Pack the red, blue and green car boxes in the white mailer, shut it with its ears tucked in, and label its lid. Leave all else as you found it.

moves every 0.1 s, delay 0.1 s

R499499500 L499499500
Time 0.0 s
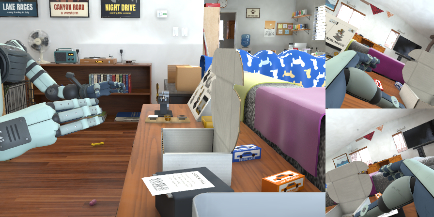C511 R463527374536513592588462471081t513490603i518589604m503589605r489590602e372495335 L455538543550508414416527454081t513510603i518411604m503411605r489410602e356505579

R501502502499503503500t500503501i500497501m500496500r500496500 L505500499502501503500t500497501i500503501m500504500r500504500
R504506506497507507500t500507501i500493501m500493500r500493500 L515501497506502507500t500493501i500507501m500507500r500507500
R505509508496509511500t500510501i500490501m500490500r500490500 L524502495509502510500t500490501i500510501m500510500r500510500
R506511509496510513500t500506500m500490500r500490500 L529503493510503512500t500494500m500510500r500510500
R506511509495511513500t500504500i500496500m500495500r500495500 L530502493510503514500t500496500i500504500m500505500r500505500
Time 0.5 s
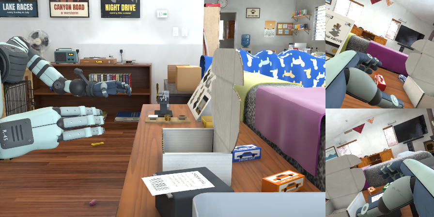C511 R465530376543522587589471463070t513498605i518580606m503581605r490581602e371490336 L463540541546522414412522459070t513502605i518420606m503419605r489419602e360502580

R507511509495512513500t500502500i500499500m500499500r500497500 L530502493511503514500t500498500i500501500m500501500r500504500
R506511510495512513500t500509501i500495500m500498500 L530503493511503514500t500491501i500505500m500502500
R506512510495511513500t500502500i500499500 L531503493511503514500t500498500i500501500
R507511509495511513500t500503500i500499500m500499500r500499500 L528502493511503512500t500497500i500501500m500501500
R508511510495512513500t500511500i500495500m500496500 L523501494509503510500t500489500i500505500m500504500
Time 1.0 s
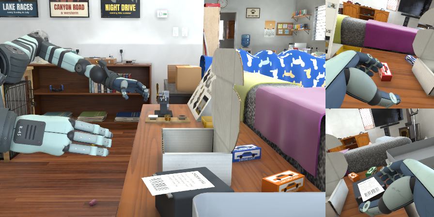C511 R470538381553542574583489446060t513504605i518576606m503576605r490577602e375477343 L480542537531549419406505467059t513496605i518424606m503424605r490424602e373499582

R507510510495511512500t500499500i500499500m500499500 L514500497506502507500t500501500i500501500m500501500
R505509509496509511500i500501500 L505500499i500499500
R503505505497506508500m500502500 Lm500498500
Rm500501500 Lm500499500
hold
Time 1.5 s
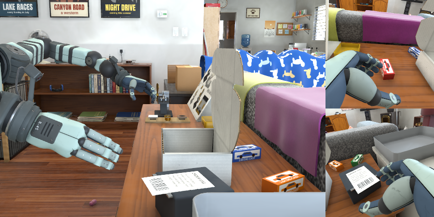C511 R473543384555557561575500433060t513504605i518576606m503575605r490576602e385464357 L486543536525557422405500470059t513496605i518424606m503425605r490424602e382501583

R499500499
L499499499
hold
hold
L498498499
R498499499
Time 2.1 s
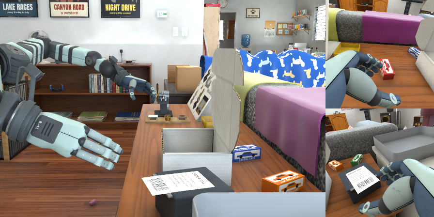C511 R473543384555557561575500433060t513503605i518576606m503575605r490576602e385464357 L485543536525557422405500470060t513497605i518424606m503425605r490424602e382501583

hold
hold
R499500500
B501503496
B503511487
B505523474
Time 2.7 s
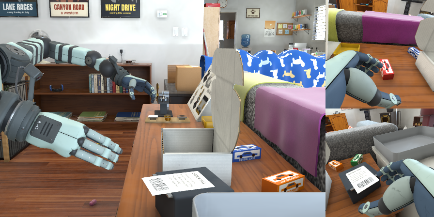C511 R473543384555557561574500433060t513503605i518576606m503575605r490576602e385464358 L486542535525557422405500470060t513497605i518424606m503425605r490424602e382501583

B508534462
B511543451
B513550442
R500500500500501500500 B515555436
B517559432
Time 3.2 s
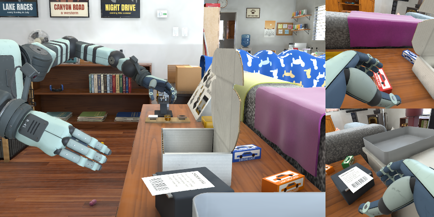C511 R469543384564557552563500422060t513503605i518576606m503575605r490576602e378464372 L505543531512557419401500485060t513497605i518424606m503425605r490424602e411501595

B517560430
B517559431
B516556434
B514551440
B512544448
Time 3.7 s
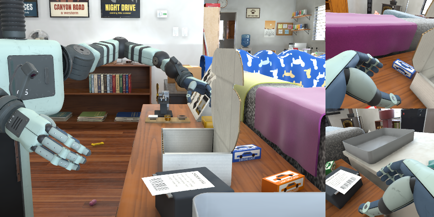C511 R463543385575557532540500408060t513503605i518576606m503575605r490576602e371463397 L536543518490557419401500512060t513497605i518424606m503425605r490424602e461501604

B509536459
B506526471
B503515483
hold
hold
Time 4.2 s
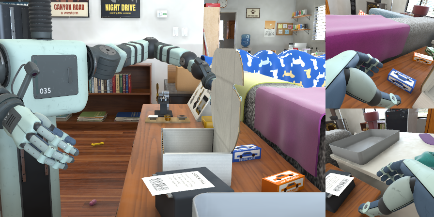C511 R459543386579557521526500403060t513503605i518576606m503575605r490576602e370464411 L551543507479557421403500526060t513497605i518424606m503425605r490424602e489501603

hold
hold
hold
L507503492500504501500
L515507482500508501500
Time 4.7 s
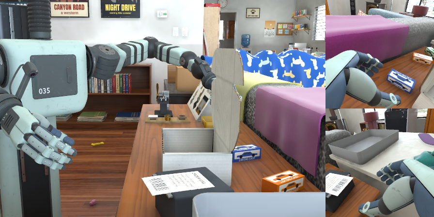C511 R459543386579557522526500403060t513503605i518576606m503575605r490576602e370463411 L551543507479557421403500526060t513497605i518424606m503425605r490424602e489501603

L525512473501513502500
L532515467502516503500
L532516467501515503500
L529515468500515503500
L524513471501515502500e535511437
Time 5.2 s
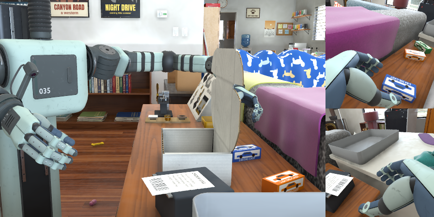C511 R459543386579557521526500403060t513503605i518576606m503575605r490576602e370463411 L564550493458557429412495548060t513497605i518424606m503425605r490424602e509516585

L519511474503514500500e528494435
L515506479503514497500e521485435
L509504484504514494500
L505500489505514491500
L499498493505514489500
